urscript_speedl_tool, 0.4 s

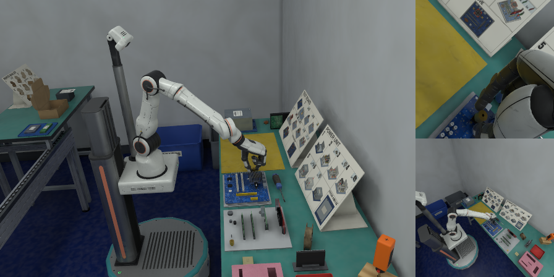R 142 996 1564, 0 100 -1, 97 0 26, 8, tips 15 44 177, 29 84 178, 9 63 99, -14 58 88, -31 58 80. Base. Camera 1048, -4 46 89, 100 9 0

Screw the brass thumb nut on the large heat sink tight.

speedl(in_tool([0.000, 0.000, 0.000, 0.00, 0.00, 0.00]), a=5)
rq_move(255)
set_thumb([0.006, 0.032, -0.003])
set_index([-0.002, -0.033, -0.005])
set_middle([0.000, 0.000, 0.000])
set_ring([0.000, 0.000, 0.000])
set_little([0.000, 0.000, 0.000])
set_base([0.000, 0.000, 0.000])
